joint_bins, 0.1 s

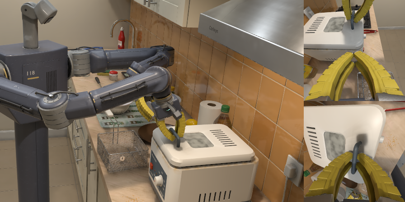R joints 91 -2 -70 62 -133 104 62, 707 158 261, 20 32 -93, -49 -79 -37, 7. L joints 97 67 -94 143 -154 70 47, 538 234 249, 75 -32 -58, -40 -92 0, 0. Camera 1429 -858 873, -60 72 -36, 74 66 8

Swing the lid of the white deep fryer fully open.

129 127 129 127 128 127 129 0 128 128 128 128 128 128 128 0
